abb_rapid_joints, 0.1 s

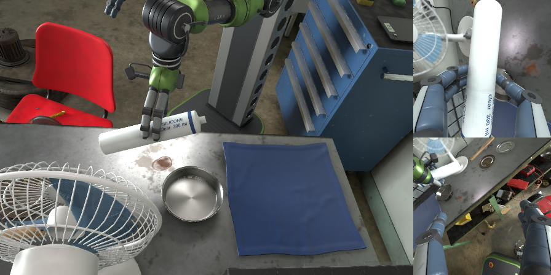R joints -11 -2 118 58 -72 79, 556 -8 240, 65 37 -66, 24 -93 -29, 126, tips 0 -75 146, 12 74 147, -12 74 147. L joints 1 33 71 -4 -101 30, 752 292 178, 59 39 -70, -61 -35 -71, 40, tips 0 28 145, 12 -30 146, -12 -28 146. Torso joints 765. Camera 1056 613 726, -54 -33 -78, -66 74 14
T_ROB_R: MoveAbsJ [-10.5,-2.0,118.1,57.7,-71.8,79.4], vmax, fine, tool0;
T_ROB_R: g_MoveTo 126.1;
T_ROB_R: Set_thumb [0.0,-74.8,145.6];
T_ROB_R: Set_index [11.5,73.6,146.7];
T_ROB_R: Set_middle [-11.5,73.6,146.7];
T_ROB_L: MoveAbsJ [0.7,33.4,71.5,-4.5,-101.0,30.0], vmax, fine, tool0;
T_ROB_L: g_MoveTo 40.2;
T_ROB_L: Set_thumb [0.0,28.4,144.6];
T_ROB_L: Set_index [11.5,-29.6,146.2];
T_ROB_L: Set_middle [-11.5,-28.2,146.1];
Set_torso [765.4];

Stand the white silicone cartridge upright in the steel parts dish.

T_ROB_L: MoveAbsJ [0.7,31.7,73.7,-19.2,-101.8,11.7], vmax, fine, tool0;
T_ROB_L: g_MoveTo 25.3;
T_ROB_L: Set_thumb [0.0,2.8,134.9];
T_ROB_L: Set_index [11.5,-6.9,139.3];
T_ROB_L: Set_middle [-11.5,-6.7,139.4];
